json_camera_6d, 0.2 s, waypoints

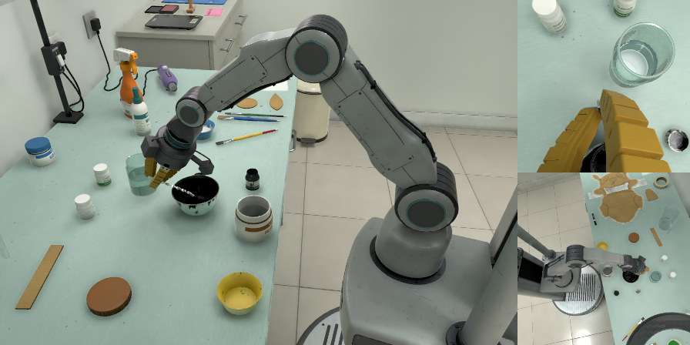R -243 17 964, -50 60 63, 5 -71 71, 6. Camera 1413, 0 -80 -59
{"arm": {"position": [-0.243, 0.017, 0.964], "rotation": [-0.867, -0.380, -0.322, 0.048, -0.707, 0.705], "gripper": 0.006}}

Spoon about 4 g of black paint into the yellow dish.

{"arm": {"position": [-0.246, 0.007, 0.947], "rotation": [-0.842, -0.383, -0.381, 0.020, -0.726, 0.687], "gripper": 0.000}}
